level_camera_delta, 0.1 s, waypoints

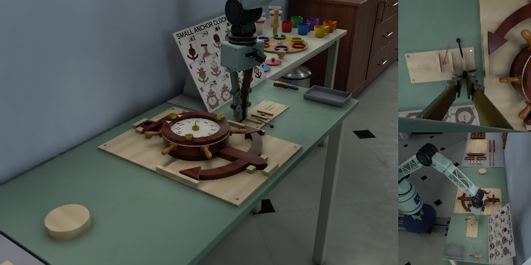R 130 636 1368, 0 100 0, -77 0 -64, 11. Base. Camera 657, -1 46 89, 100 1 0

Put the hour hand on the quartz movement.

R495446492500477500489 B500500500
